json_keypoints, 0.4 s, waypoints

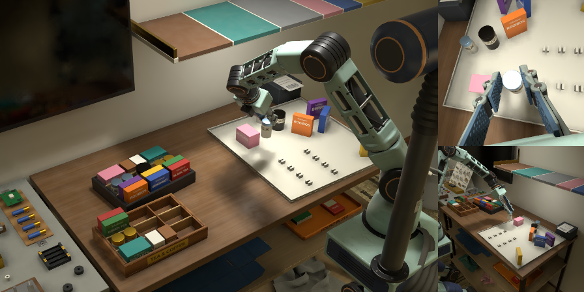R 580 -40 164, 22 -61 -76, -95 -32 -1, 33. Base. Camera -628 1072 1163, 66 -50 -56, -59 -81 3
{"arm": {"points": [554.0, 33.2, 255.3, 605.4, -31.7, 164.4, 554.8, -48.7, 163.6]}, "base": [0.0, 0.0, 0.000]}

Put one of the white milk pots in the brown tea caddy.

{"arm": {"points": [424.6, 136.8, 258.0, 479.4, 76.5, 166.4, 433.8, 56.3, 166.0]}}
